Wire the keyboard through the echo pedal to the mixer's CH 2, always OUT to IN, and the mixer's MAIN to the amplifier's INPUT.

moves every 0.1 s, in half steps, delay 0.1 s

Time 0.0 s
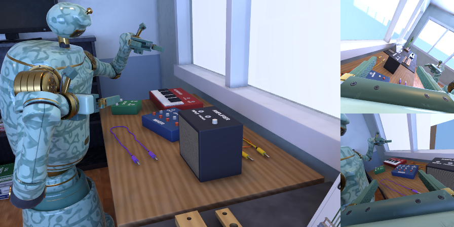C518 R446550450538513592592500462110e395607417 L479526565558511419423474442110e414566656

hold
B501497499
B504489495
R499500497 B509479490
B513468485
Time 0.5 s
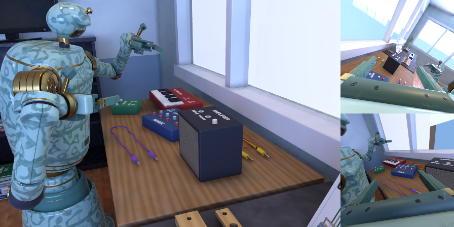C518 R447550447539513591592500461110e395607415 L480526562557511418422474443110e415566654

B516458481
B519450478
R499500497 B522443475
L499498497 B524438473
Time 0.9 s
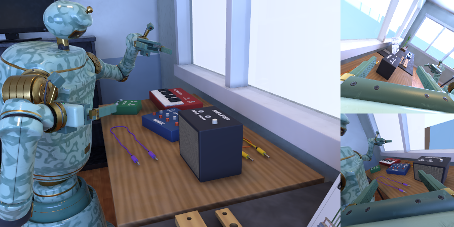C518 R448550428543513589590500456110e395607397 L487526541553511416420474446110e428566634

B524436471
B524436471
B524438472
B522442474
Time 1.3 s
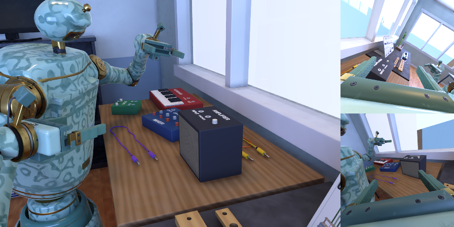C518 R450550394550513586586501449110e394607368 L498526504546511412416474453110e446566602

B520447476
B517455480
B514464484
B510475489
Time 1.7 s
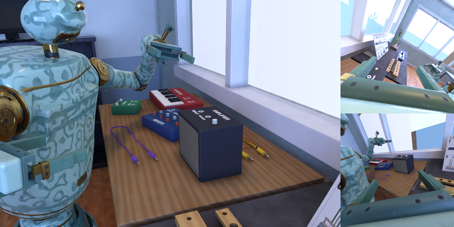C518 R448550364556513582582501443110e391607344 L504526469539511409412474459110e459566574

B506486494
hold
hold
hold
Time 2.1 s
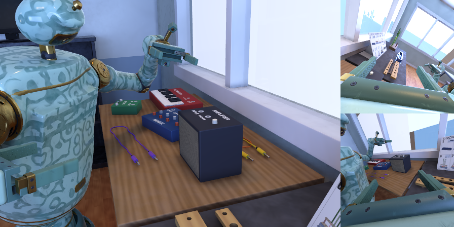C518 R448550357558513581581501442110e390607337 L505526462538511408412474461110e463565565

hold
hold
hold
L509480518501486507460
